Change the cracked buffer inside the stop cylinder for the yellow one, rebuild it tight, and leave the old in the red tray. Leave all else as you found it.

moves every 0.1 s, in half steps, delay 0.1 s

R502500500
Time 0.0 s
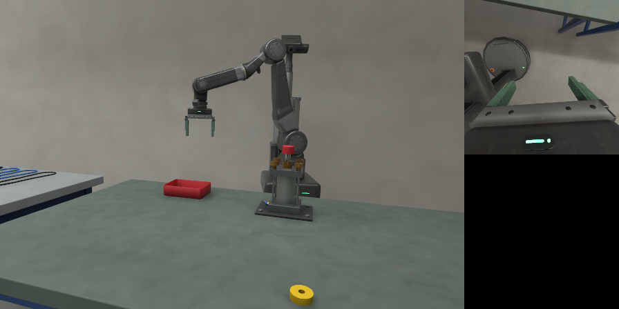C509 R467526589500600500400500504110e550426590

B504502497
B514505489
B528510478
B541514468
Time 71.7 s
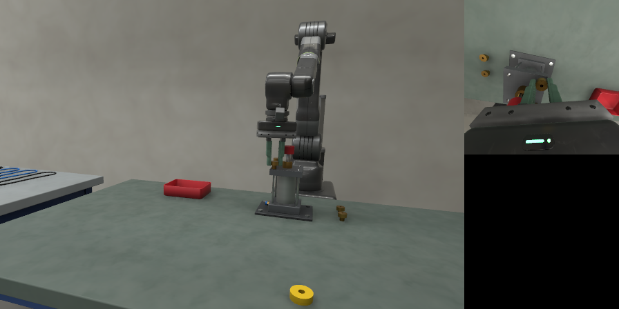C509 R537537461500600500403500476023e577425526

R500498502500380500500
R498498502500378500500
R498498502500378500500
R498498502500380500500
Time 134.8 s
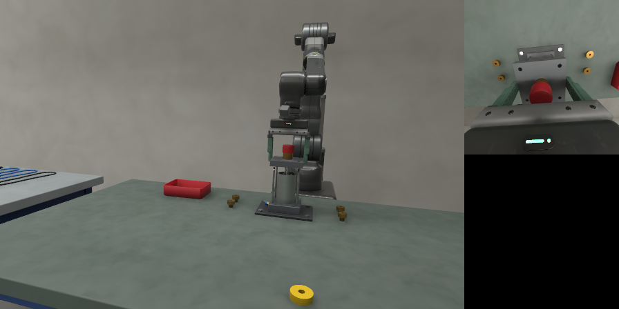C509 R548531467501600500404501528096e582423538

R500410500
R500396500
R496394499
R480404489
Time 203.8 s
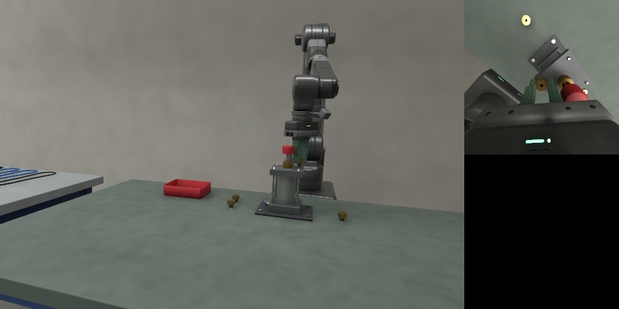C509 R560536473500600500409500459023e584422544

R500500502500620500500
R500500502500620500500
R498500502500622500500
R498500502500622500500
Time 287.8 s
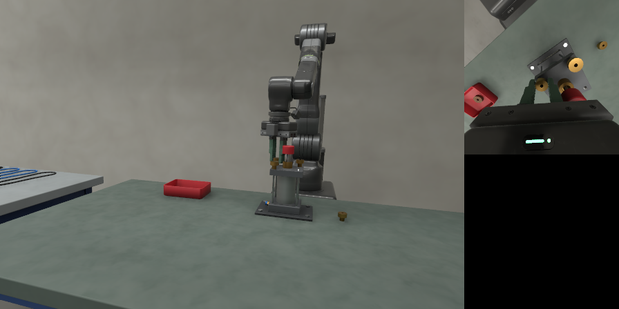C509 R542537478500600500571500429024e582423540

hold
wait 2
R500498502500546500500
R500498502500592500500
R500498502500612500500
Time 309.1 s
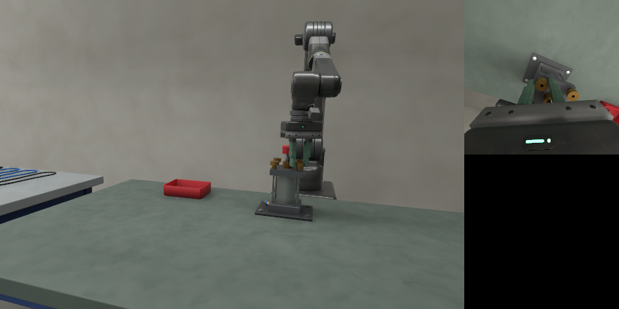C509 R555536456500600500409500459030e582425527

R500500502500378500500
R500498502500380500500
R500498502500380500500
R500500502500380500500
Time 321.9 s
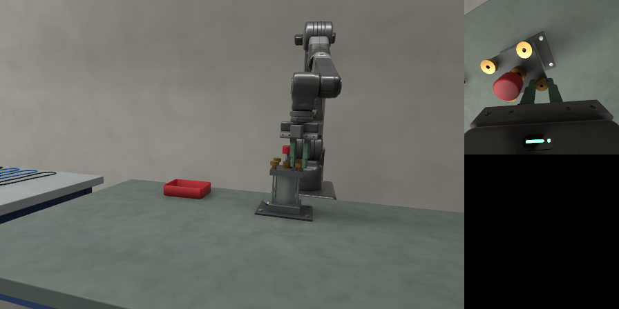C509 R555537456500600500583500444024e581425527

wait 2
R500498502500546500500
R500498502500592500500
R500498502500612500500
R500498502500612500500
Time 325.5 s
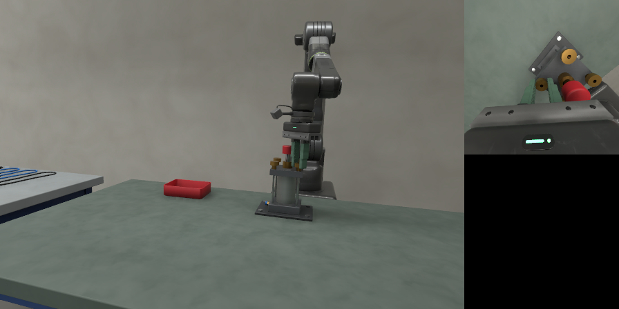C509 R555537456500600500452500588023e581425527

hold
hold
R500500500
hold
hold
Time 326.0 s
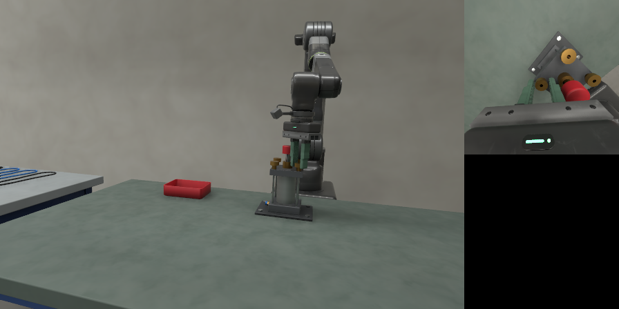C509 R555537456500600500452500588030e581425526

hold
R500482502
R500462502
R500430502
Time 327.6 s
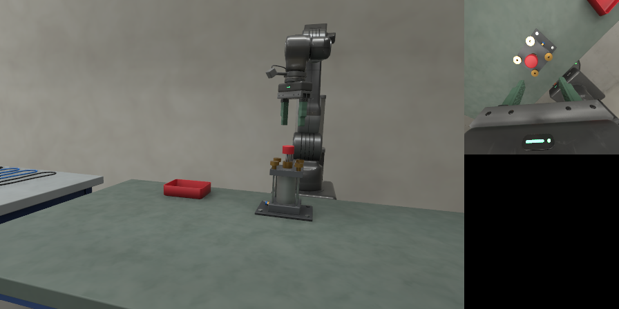C509 R553507476500600500452500588070e587423558

hold
hold
hold
hold
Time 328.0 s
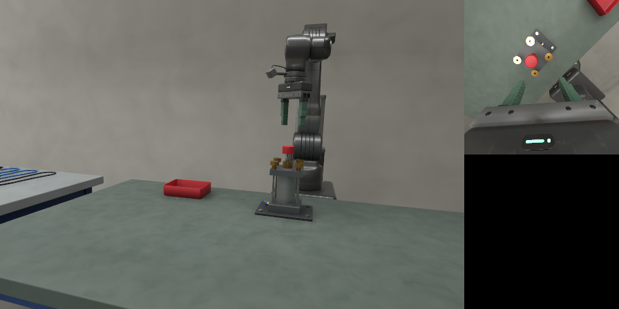C509 R553507476500600500452500588070e587423558

hold
hold
hold
hold
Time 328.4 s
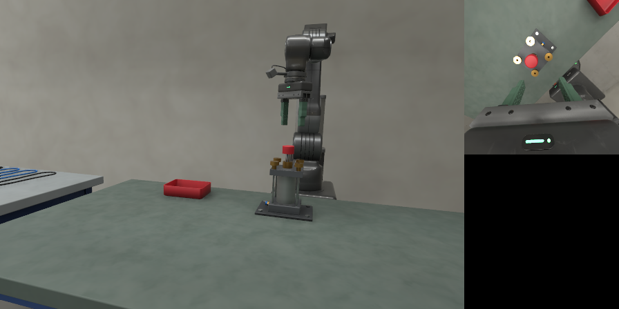C509 R553507476500600500452500588070e587423558

done
